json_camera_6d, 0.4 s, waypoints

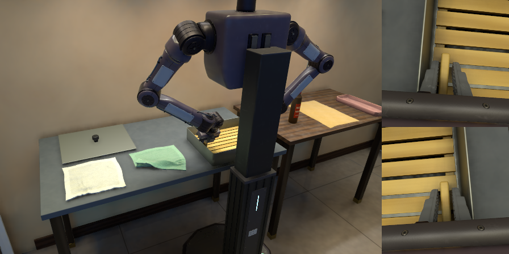R 333 33 1662, -23 57 79, 90 -18 39, 20. L 66 86 1544, -23 57 79, 90 -18 39, 20. Base. Camera 1630, 2 -89 -45
{"right": {"position": [0.333, 0.033, 1.662], "rotation": [-0.363, -0.803, 0.473, 0.902, -0.176, 0.394], "gripper": 0.020}, "left": {"position": [0.066, 0.086, 1.544], "rotation": [-0.361, -0.805, 0.470, 0.902, -0.176, 0.393], "gripper": 0.020}, "base": [0.000, 0.000, 0.000]}

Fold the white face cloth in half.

{"right": {"position": [0.335, -0.041, 1.625], "rotation": [-0.364, -0.802, 0.473, 0.902, -0.176, 0.394], "gripper": 0.020}, "left": {"position": [0.068, 0.011, 1.507], "rotation": [-0.362, -0.805, 0.470, 0.902, -0.175, 0.395], "gripper": 0.020}, "base": [0.000, 0.000, 0.000]}
